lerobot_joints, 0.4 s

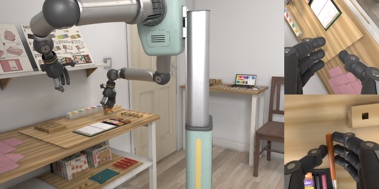R joints 2 15 21 91 -48 -74 146, 514 -436 882, 29 -14 -95, -44 -90 -1, 7, tips 0 -14 144, 23 9 146, 0 10 146, -23 10 146. L joints 78 63 -86 114 -55 13 67, 490 153 1121, 7 -61 -79, -23 76 -60, 22, tips 0 21 145, 23 -19 146, 0 -19 146, -23 -19 147. Torso joints 915. Base. Camera -152 1266 1300, 23 -95 -19, -97 -23 -3
{"right_j1.pos": 1.8, "right_j2.pos": 15.1, "right_j3.pos": 20.7, "right_j4.pos": 91.4, "right_j5.pos": -47.8, "right_j6.pos": -74.1, "right_j7.pos": 145.6, "right_grip.pos": 5, "right_thumb_x.pos": 0.0, "right_thumb_y.pos": -14.4, "right_thumb_z.pos": 144.4, "right_index_x.pos": 23.0, "right_index_y.pos": 9.5, "right_index_z.pos": 146.3, "right_middle_x.pos": 0.0, "right_middle_y.pos": 10.0, "right_middle_z.pos": 146.1, "right_ring_x.pos": -23.0, "right_ring_y.pos": 10.1, "right_ring_z.pos": 146.3, "left_j1.pos": 78.3, "left_j2.pos": 62.9, "left_j3.pos": -86.0, "left_j4.pos": 114.2, "left_j5.pos": -54.5, "left_j6.pos": 12.8, "left_j7.pos": 67.2, "left_grip.pos": 18, "left_thumb_x.pos": 0.0, "left_thumb_y.pos": 21.1, "left_thumb_z.pos": 145.1, "left_index_x.pos": 23.0, "left_index_y.pos": -18.7, "left_index_z.pos": 146.2, "left_middle_x.pos": 0.0, "left_middle_y.pos": -18.9, "left_middle_z.pos": 146.1, "left_ring_x.pos": -23.0, "left_ring_y.pos": -18.8, "left_ring_z.pos": 146.7, "t1.pos": 914.9, "forward.pos": 0.0, "left.pos": 0.0, "turn_left.pos": 0.0}

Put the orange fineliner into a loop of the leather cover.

{"right_j1.pos": 13.8, "right_j2.pos": 11.7, "right_j3.pos": 25.5, "right_j4.pos": 73.9, "right_j5.pos": -53.1, "right_j6.pos": -84.2, "right_j7.pos": 141.7, "right_grip.pos": 0, "right_thumb_x.pos": 0.0, "right_thumb_y.pos": -6.7, "right_thumb_z.pos": 141.2, "right_index_x.pos": 23.0, "right_index_y.pos": 5.2, "right_index_z.pos": 144.6, "right_middle_x.pos": 0.0, "right_middle_y.pos": 7.1, "right_middle_z.pos": 144.3, "right_ring_x.pos": -23.0, "right_ring_y.pos": 6.1, "right_ring_z.pos": 144.7, "left_j1.pos": 78.3, "left_j2.pos": 63.0, "left_j3.pos": -85.9, "left_j4.pos": 114.4, "left_j5.pos": -54.5, "left_j6.pos": 12.8, "left_j7.pos": 67.2, "left_grip.pos": 18, "left_thumb_x.pos": 0.0, "left_thumb_y.pos": 20.6, "left_thumb_z.pos": 144.9, "left_index_x.pos": 23.0, "left_index_y.pos": -18.8, "left_index_z.pos": 146.1, "left_middle_x.pos": 0.0, "left_middle_y.pos": -19.4, "left_middle_z.pos": 146.1, "left_ring_x.pos": -23.0, "left_ring_y.pos": -18.7, "left_ring_z.pos": 146.8, "t1.pos": 914.5, "forward.pos": 0.1, "left.pos": -0.1, "turn_left.pos": 0.0}
